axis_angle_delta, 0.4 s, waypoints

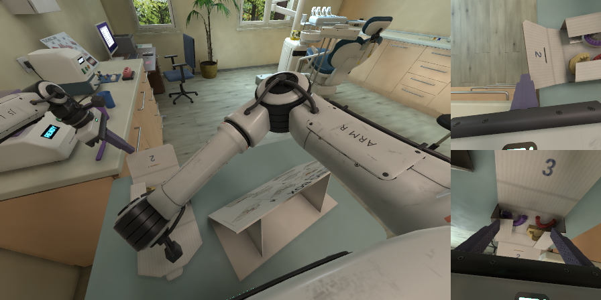R 418 94 914, 57 10 -81, -20 98 -1, 120. L 658 196 956, 9 -37 -93, -99 -12 -5, 0. Base. Camera 147 -25 1368, 68 -22 -70, -31 -95 0

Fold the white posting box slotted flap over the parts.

right position: 0.1 -0.2 -0.5; rotation: 0.28 0.59 -0.76 1.1; gripper: 12.0
left position: -3.5 -0.2 -1.4; rotation: -0.09 0.99 -0.04 11.1
base: 0.0 0.0 0.0
